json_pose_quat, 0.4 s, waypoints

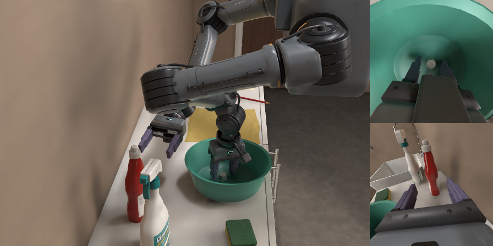R 432 64 142, 25 95 -21, 97 -26 0, 75. L 241 -7 27, 8 -16 -98, -90 -43 0, 50. Camera 222 1193 862, 10 -87 -48, -99 -11 -1
{"right": {"position": [0.432, 0.064, 0.142], "rotation": [0.384, -0.616, -0.472, -0.500], "gripper": 0.075}, "left": {"position": [0.241, -0.007, 0.027], "rotation": [0.046, 0.841, -0.533, 0.077], "gripper": 0.050}}

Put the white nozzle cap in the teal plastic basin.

{"right": {"rotation": [0.383, -0.617, -0.472, -0.500]}, "left": {"position": [0.236, 0.002, 0.124]}}
